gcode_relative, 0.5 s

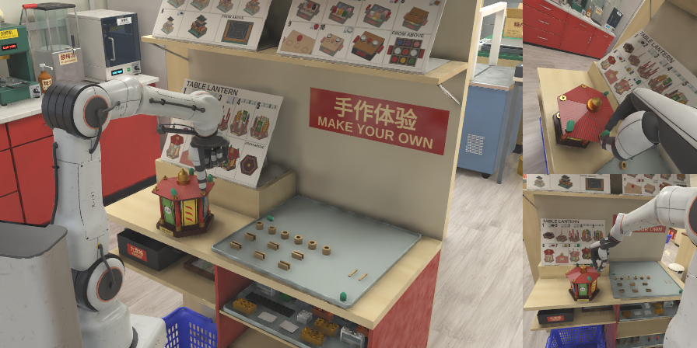R 594 -71 170, 0 -1 -100, 97 25 0, 1, tips 21 51 176, 23 83 177, 10 64 89, -15 61 79, -31 59 72. Base. Camera -814 -572 831, 90 21 -39, 22 -97 0

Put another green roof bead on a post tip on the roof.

G91 G1 X0.1 Y-0.4 Z-10.6 A0.0 B0.0 C0.0 S0.0
M100 (thumb) 1.0 0.9 0.0
